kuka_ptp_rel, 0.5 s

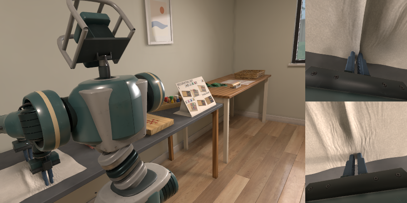R joints 72 -18 -100 78 -106 83 99, 302 181 813, 0 0 -100, -1 -100 0, 9. L joints 83 22 -107 57 -90 64 36, 614 176 814, 14 0 -99, 2 100 0, 9. Torso joints 382. Base. Camera -582 388 1336, 68 -69 -25, -72 -69 -8

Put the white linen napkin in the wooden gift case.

R: GRIP(4.0)
L: PTP_REL {A1 0.03, A2 0.17, A3 -0.02, A4 0.27, A5 -0.07, A6 -0.07, A7 0.11}
L: GRIP(3.7)
